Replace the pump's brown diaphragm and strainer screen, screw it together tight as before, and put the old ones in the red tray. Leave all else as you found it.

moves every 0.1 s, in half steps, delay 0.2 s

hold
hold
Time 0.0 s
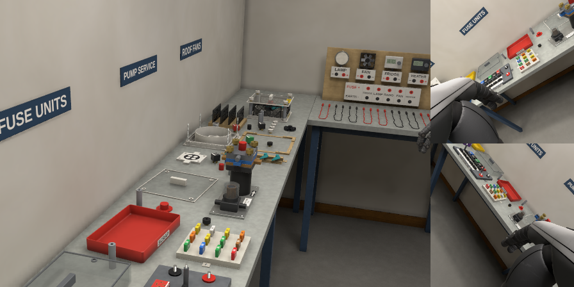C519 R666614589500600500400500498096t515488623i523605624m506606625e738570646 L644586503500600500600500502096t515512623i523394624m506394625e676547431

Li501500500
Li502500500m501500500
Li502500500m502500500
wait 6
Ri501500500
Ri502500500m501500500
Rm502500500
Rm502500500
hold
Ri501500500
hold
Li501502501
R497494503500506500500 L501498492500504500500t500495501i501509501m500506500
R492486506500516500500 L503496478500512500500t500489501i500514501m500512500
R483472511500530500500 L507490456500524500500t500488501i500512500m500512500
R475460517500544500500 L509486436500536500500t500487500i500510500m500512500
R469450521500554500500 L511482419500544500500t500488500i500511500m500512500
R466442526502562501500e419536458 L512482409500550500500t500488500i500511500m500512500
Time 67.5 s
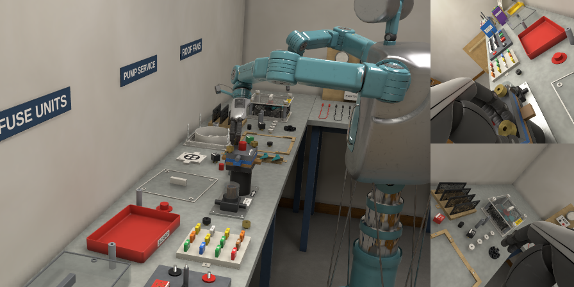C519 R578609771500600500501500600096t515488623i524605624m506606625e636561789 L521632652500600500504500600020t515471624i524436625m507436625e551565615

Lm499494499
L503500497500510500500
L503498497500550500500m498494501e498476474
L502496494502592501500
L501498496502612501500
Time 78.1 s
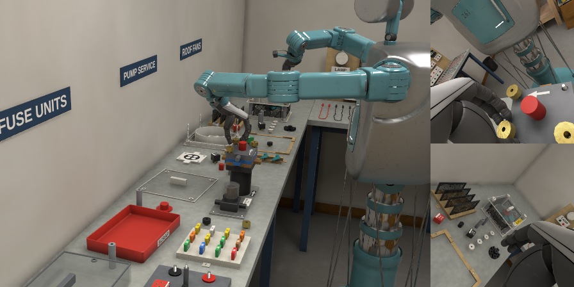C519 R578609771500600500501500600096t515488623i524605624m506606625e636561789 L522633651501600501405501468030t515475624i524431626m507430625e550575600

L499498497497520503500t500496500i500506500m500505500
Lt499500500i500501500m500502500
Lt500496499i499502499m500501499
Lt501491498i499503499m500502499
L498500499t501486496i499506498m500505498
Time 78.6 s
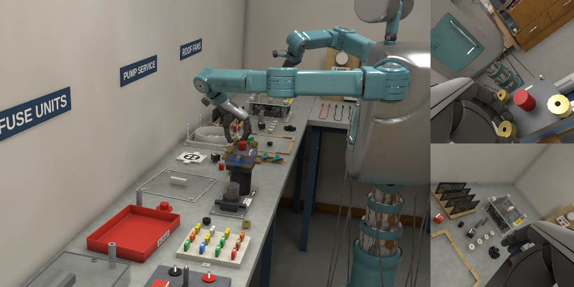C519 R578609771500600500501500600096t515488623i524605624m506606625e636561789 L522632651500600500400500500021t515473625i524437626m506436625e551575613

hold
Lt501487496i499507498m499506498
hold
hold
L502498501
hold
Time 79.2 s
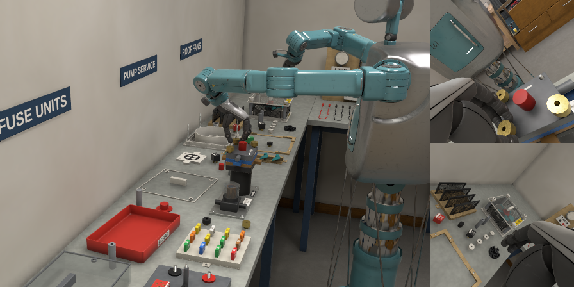C519 R578609771500600500501500600096t515488623i524605624m506606625e636561789 L521633651500600500400500500017t515470624i524439625m506437624e551575614

hold
L502500501500454500500e495494452
L502500501500406500500
L501498498502386501500t501489498i499505499m500503499
L501498498502384501500t501488497m500504498e510492366
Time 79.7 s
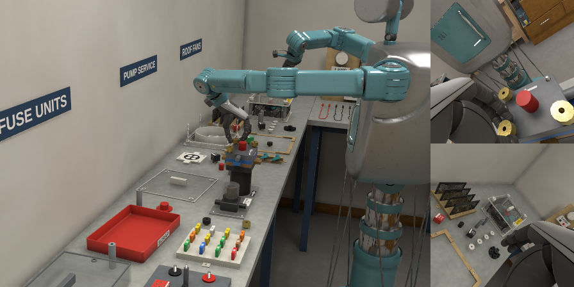C519 R578609771500600500501500600096t515488623i524605624m506606625e636561789 L522633651500600499402499478017t515470624i524439625m506438624e551575610

L500500500500384500500t502487497i499506498m500506498
L500500500503386499500i499507498e528478387
L501500498502392501500
L501500498500398500500e527456433
L500500500500412500500
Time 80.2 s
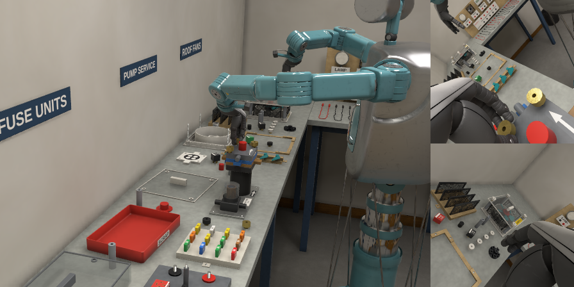C519 R578610771500600500501500600096t515488623i524605624m506606625e636561789 L522632651500600499469500405017t514469624i524439625m506437625e554572578

L498500499502426501500e515442480
L499500497501436503500
Re501500498 L499500497499440502500e507466498
Re501500498 L501500498498438499500e502502494
L499502497498434499500e498530493
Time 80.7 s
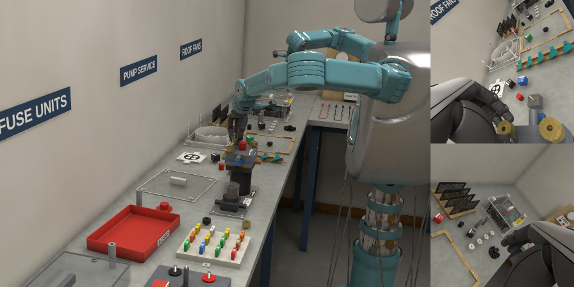C519 R578610771500600500501500600096t515488623i524605624m506606625e636561789 L522632651500600500539500408016t514468624i524439625m506436625e559559568

L497502497499432502500t502490497m500509496
L497500497499422502500
L497500497497404501500
L497500497497390501500
L497500497497384501500
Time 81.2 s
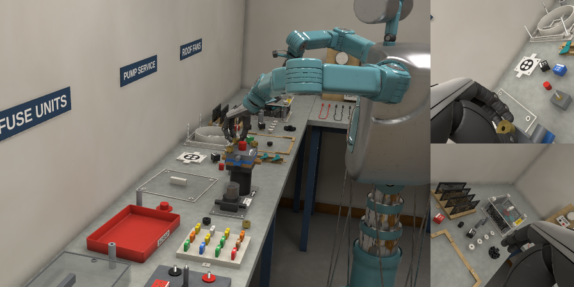C519 R578609771500600500501500600096t515488623i524605624m506606625e636562789 L522632652501600501586500449015t515467624i524439625m506435625e558562569

L499500496497382501500e473506598
L499500496497382501500
L499500496496382501500e486516603
L501500496496384499500e494500599
L503500497496384499500t499490497i498507497e502472604
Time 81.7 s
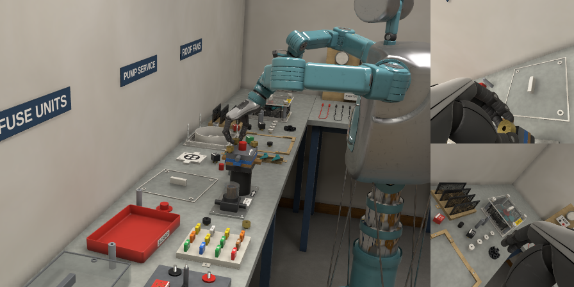C519 R578609771500600500501500600096t515488623i524605624m506606625e636561789 L522632652500600502587499549015t516468624i525439625m506436625e551565590

L503500497496384499500e509474592
L503498497496400499500t499494499i499504499m500504499
L505498498498438499500t500499500i500500501m500501500
L505500498498472499500t500500499i500499501m500499500
L504500499498490499500t500501500i500498500m500498500
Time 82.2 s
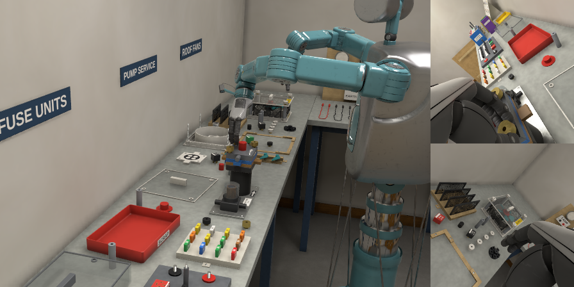C519 R578610771500600500501500600096t515488623i524605624m506606625e636561789 L521632652500600501511499599016t517469624i524439625m506437625e551563613

Lt500501500i500497500m500497500
Lt500502500i500497500m499496500
Lt500504500i500494500m499493500
Lt499504500m499491501
Lm499491501
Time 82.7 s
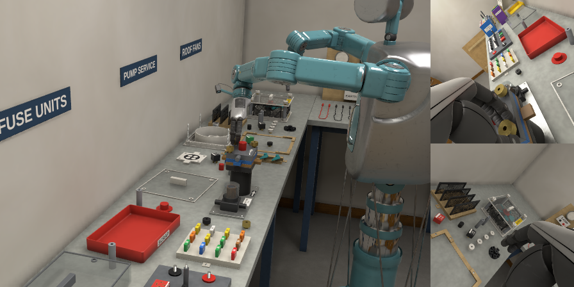C519 R578610771500600500501500600096t515488623i524605624m506606625e636561789 L521632652499600501503499600022t517472624i524435626m507435624e551565615

Lm499491502
L504500495498528499500m499490502e499484489
L504498495498574499500
L504496495498604499500m499493501
L501496498500614500500m500501500e500462432
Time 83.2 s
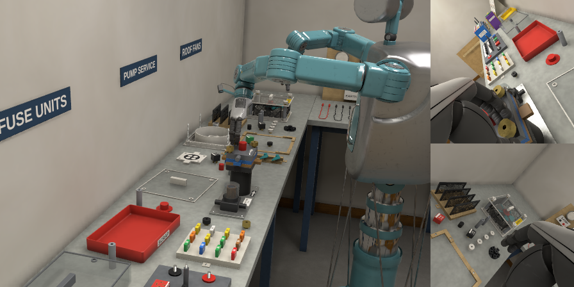C519 R578610771500600500501500600096t515488623i524605624m506606625e636561789 L521632652500600500518500598031t516475624i524431626m506427626e551564614

L500498500500616500500m500506500
L502498501500616500500t499500500m501507499
L503498499500614500500e513482407
L503498499500614500500
L503500499500614500500m500501500e525494403
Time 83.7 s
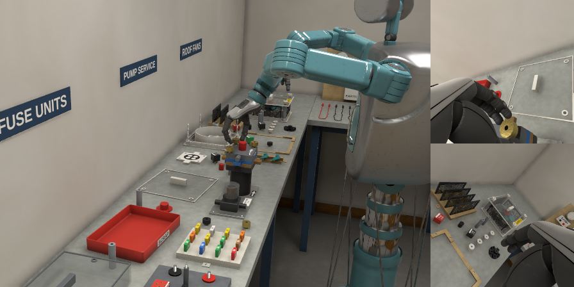C519 R578609771500600500501500600096t515488623i524605624m506606625e636562789 L522632652500600500594500535030t515476624i524431626m506429625e552555595

L501502498501614498500
L498500499500602500500e525498434
L498500499500582500500e518484466
L498500499501568498500e512472489
L498500499501562498500
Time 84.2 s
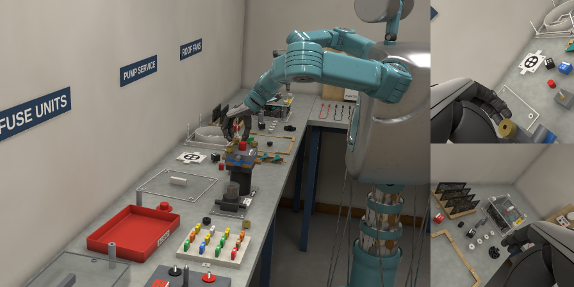C519 R578609771500600500501500600096t515488623i524605624m506606625e636561789 L522632651500600499581500441030t515476624i524431626m507431625e558554573

L496498499502558501500e502502494
L498500499502556501500e499540478
L498502499500554500500e495568477
L500502500500556500500
L500500500500568500500e490582499
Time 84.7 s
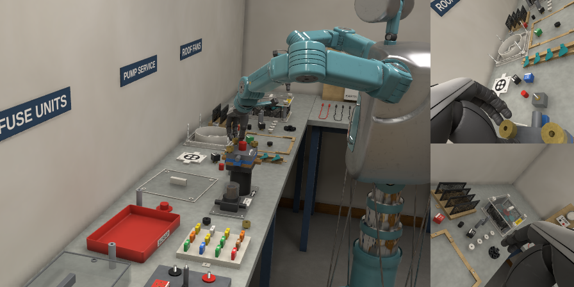C519 R578610771500600500501500600096t515488623i524605624m506606625e636561789 L522632651500600500539500408030t515476624i524431626m507431625e559553570

L500498500500584500500
L499502497500596500500
L499502502502606501500
L499502502502614501500
L499502502499616502500
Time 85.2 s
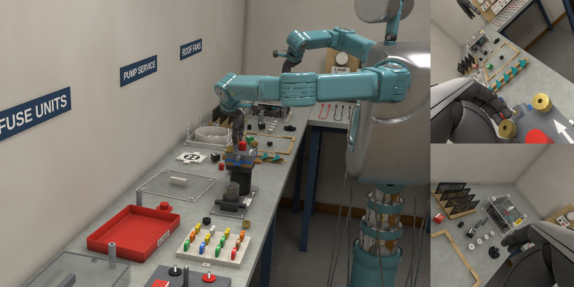C519 R578609771500600500501500600096t515488623i524605624m506606625e636562789 L522632651500600500469500405030t515476624i524431626m507431625e556571573

L500504500499616502500e479500635
L500504500497616501500
L497500501497602501500t500496500i499506500m500504500
L497498501497566501500t500495500m500505500
L498498499497532503500t500495500i500507500m500505500
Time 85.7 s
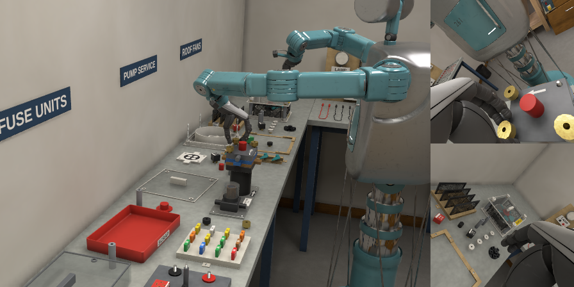C519 R578609771500600500501500600096t515488623i524605624m506606625e636561789 L522633651501600501403501477029t515475624i524431626m507431625e550575603

Lt500501500m500505500
Lt500496499i500502499m500501499
Lt501491498i499503499m500502499
Lt501487497i499504498m499503498
L500500500500498500500
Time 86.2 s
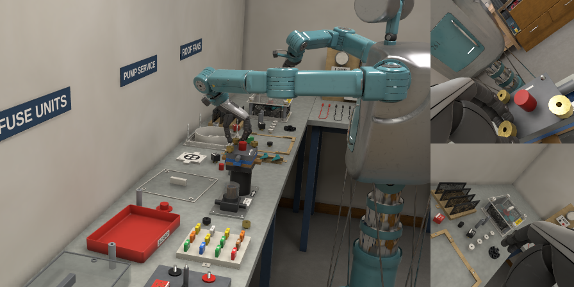C519 R578609771500600500501500600096t515488623i524605624m506606625e636561789 L522632651500600500400500499019t515472624i524439625m507437625e551575613

L500500500500464500500t501488497i499506498m500506498e496494463
L501500498500418500500m500506498
L501500498500392500500t501487496i499507498
L501500498502386501500e507492367
L501500498502384501500m500507498
L501500498500384500500
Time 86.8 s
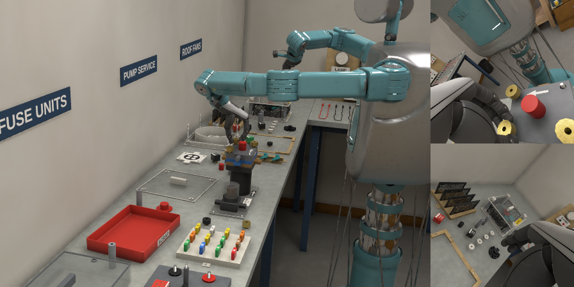C519 R578609771500600500501500600096t515488623i524605624m506606625e636562789 L522633651500600500412500453016t515470624i524440625m506437625e550575598

L501498498500390500500e532474401
L501500498502396501500e530454424
L501500498502408501500
L501500498502422501500
L501500498500434500500
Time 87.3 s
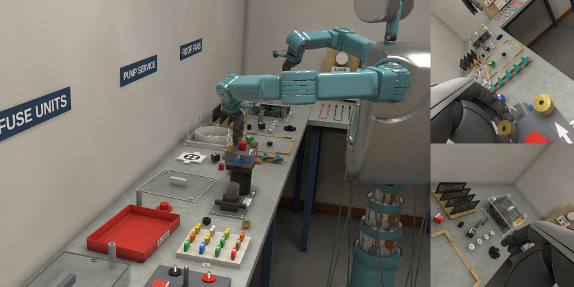C519 R578609771500600500501500600096t515488623i524605624m506606625e636561789 L522632651500600499492499400016t514469624i524440625m507436625e557568571

L501500496500438500500
L503500497498436499500e504494495
L503500497498432499500
L501500498499430502500
L501500498499422502500t504490497m499510496
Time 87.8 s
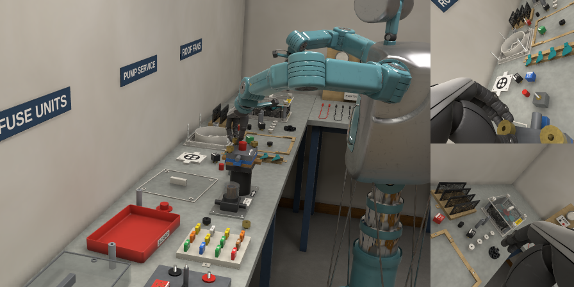C519 R578610771500600500501500600096t515488623i524605624m506606625e636561789 L522632652501600500553500415016t514469624i524440625m507436626e559559567

L501500498497404501500
L501500498498390499500e471506572
L501500498499384502500
L501500498497382501500e472506600
L501500498497382501500t500490497i498508497
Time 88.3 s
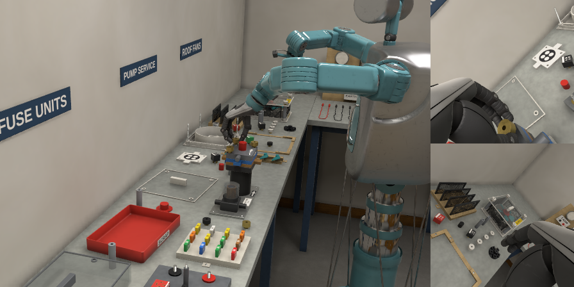C519 R578609771500600500501500600096t515488623i524605624m506606625e636561789 L522632652501600501597499477016t516468624i524439625m506436625e555562575

L500500500497384501500
L503500499496384499500e494508597
L503500499496384499500e504476601
L503500499496384499500t499488497m500506498e509470596
L503498499498402499500t499493499i499504499m500503499
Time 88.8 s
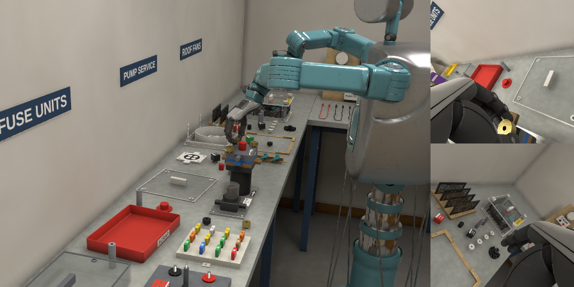C519 R578609771500600500501500600096t515488623i524605624m506606625e636561789 L521632652500600501568499573016t517469624i524439625m506437625e550566600

L503498499498438499500t500499500i500501500m500501500e505504540
L504498499498472499500t500501500i500499500m500499500
Li500498500m500498500
L504500501500498500500t500501500i500497500m499497500
Lt500502500i500497500m499497500
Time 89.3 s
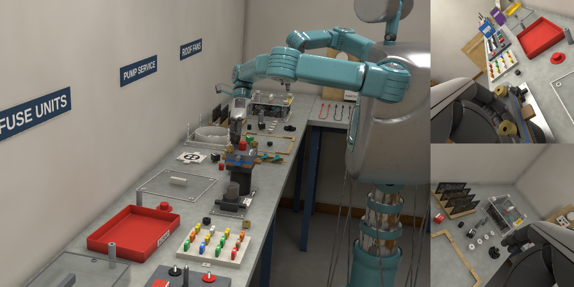C519 R578609771500600500501500600096t515488623i524605624m506606625e636561789 L521632651500600500504500600018t516471624i524439625m507437625e552563615

Lt500503500i500496500m499496500
Li500498500m499495500
hold
Lm499495500
L503500497498524499500m499495500
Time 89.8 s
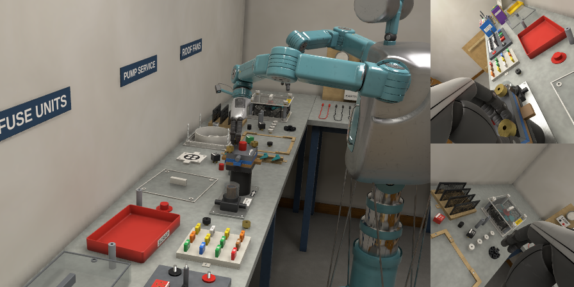C519 R578610771500600500501500600096t515488623i524605624m506606625e636561789 L521632652500600501504499600025t516474624i524434625m507434625e552563616

L503498497498568499500
L501496496499602502500m499495501
L501496498499614502500i500499500m500499501e501458430
L500498500500616500500t500501500i500498500m501501500
L502498501500614500500t499501500i500498500m501502500
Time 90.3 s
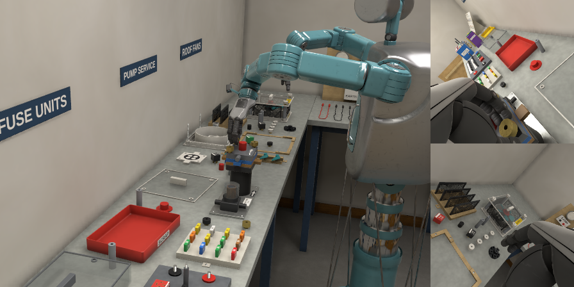C519 R578609771500600500501500600096t515488623i524605624m506606625e636561789 L522632651500600500544500590028t516474624i524434625m506429625e551559609

L503496499500614500500i500498500e513478407
L503498499500614500500t499501500
L501500498500614500500e523496402
L501502498501614498500
L499500497501604498500e525494433
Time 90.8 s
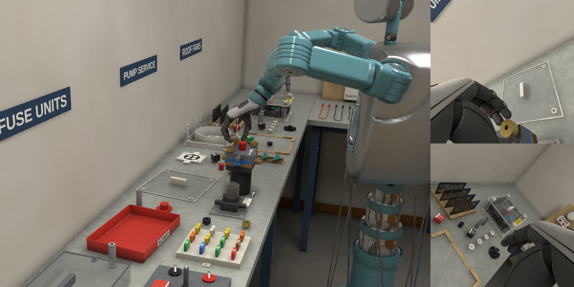C519 R578609771500600500501500600096t515488623i524605624m506606625e636561789 L522631651500600500600500506029t516475624i524431625m506430625e554552587

L498500499500584500500
L498500499502568501500e512476489
L500500500501562498500
L496498499500556500500e503494497
L496498501501552503500e498534480
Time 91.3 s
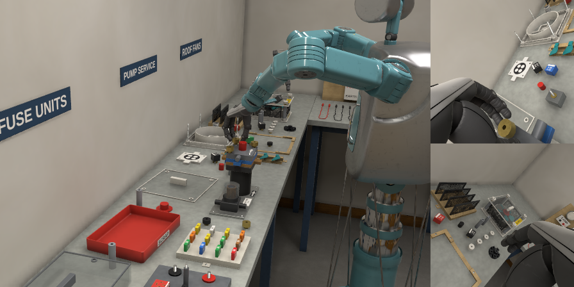C519 R578609771500600500501500600096t515488623i524605624m506606625e636561789 L523632651500600500570499429030t515475624i524431625m507430625e559550572

L498500499502552501500e495562473
L500502500500552500500e495570477
L500500500500560500500e491580490
L501500498498576499500e486584510
L501500498500590500500
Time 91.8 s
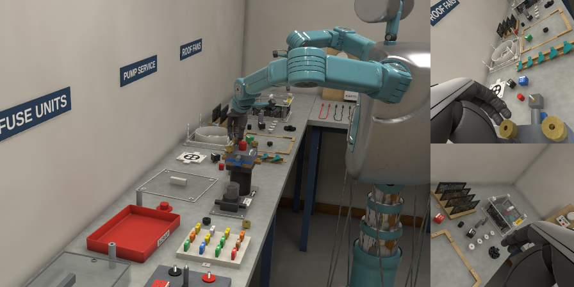C519 R578609771500600500501500600096t515488623i524605624m506606625e636561789 L522631651500600500529500404030t515475624i524431625m507430625e559558568

L500502500502604501500
L499502502502612501500
L499502502500616500500e471516617
L499502502499616502500
L499502502499616502500e487496637
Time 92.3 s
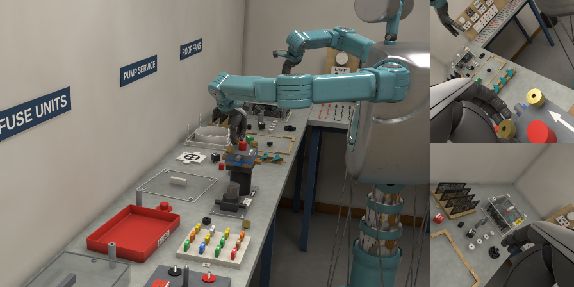C519 R578609771500600500501500600096t515488623i524605624m506606625e636561789 L522632651500600500449501414030t515476624i524431625m507430625e553574580

L497502501497612501500t500498500i500501500m500502500
L497498501497582503500t500495500i500504500m500504500
L500498500497544503500m500504500
L499498497497518503500t500496500i500504500m500504500
Lt500501500i500504500m500504500
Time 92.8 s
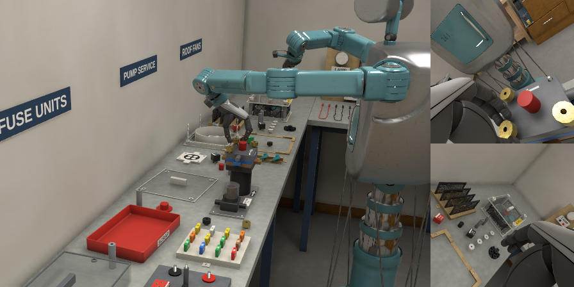C519 R578610771500600500501500600096t515488623i524605624m506606625e636561789 L522632651501600501400501492026t515474624i524432625m506432625e551575611

Li500504500m500504500
Lt500495499i499500500m500500499
L498500499t501489497i499501499m500502498
Lt501484496i499503499m500504498
Lt501487496m499506498
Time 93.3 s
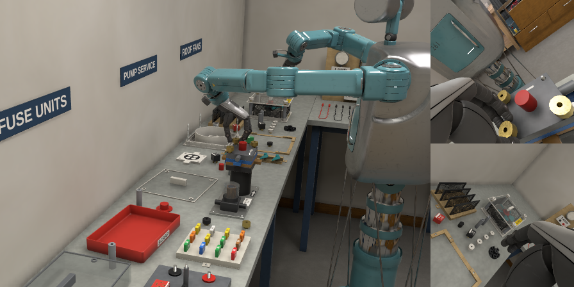C519 R578609771500600500501500600096t515488623i524605624m506606625e636561789 L522632651500600500400500500020t515473624i524438625m507437625e551575613

L501500498500478500500t501488497i500504499m499507498
L501500498500436500500t501488497i500505499e494494430
L503500499500400500500t501487497
L501500498500386500500
L501500498502384501500e514490367
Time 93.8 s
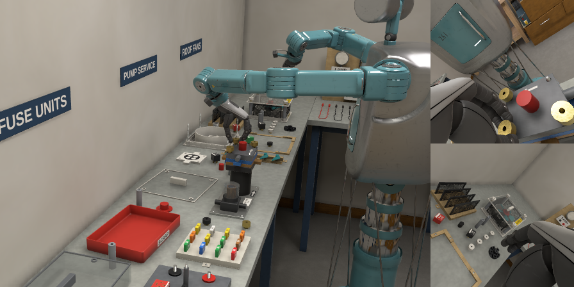C519 R578609771500600500501500600096t515488623i524605624m506606625e636561789 L521632651500600500402500480016t515469624i524439625m506437625e550574607

L501500498502384501500
L501500498503386499500
L501500498502394501500e531468416
L501500498500402500500e526446443
L501500498502416501500
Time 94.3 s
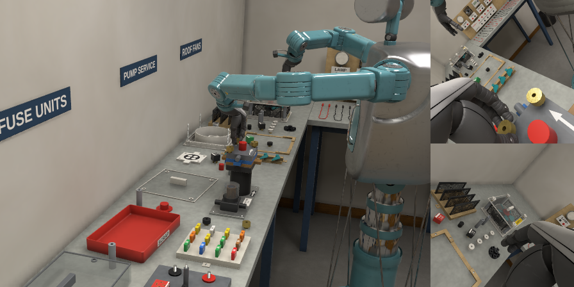C519 R578609771500600500501500600096t515488623i524605624m506606625e636561789 L522632651500600499467499406016t515468624i524439625m506436625e555572576

L501500498502430501500
L501500498500438500500
Re502500501 L503502499500440500500t501489497i498505498m500509497e504474499
L503502499500436500500
L501502498500432500500e498534495
